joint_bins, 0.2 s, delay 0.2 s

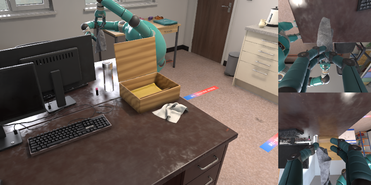R joints 103 72 -57 103 131 -53 -136, 529 -35 186, 0 84 -54, -100 0 0, 29, tips 0 -24 146, 12 23 147, -12 23 147. L joints 152 60 -77 64 -56 111 44, 535 145 388, -2 -25 -97, 100 -8 0, 0, tips 0 8 145, 12 -3 146, -12 -3 147. Torso joints 323. Base. Camera 1264 1796 810, -48 -71 -51, -83 56 1

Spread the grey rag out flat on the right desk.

126 128 128 128 127 129 127 59 128 128 128 128 128 128 128 128 128 126 124 131 122 128 134 106 0 128 128 128 128 128 128 128 128 128 128 128 128 128
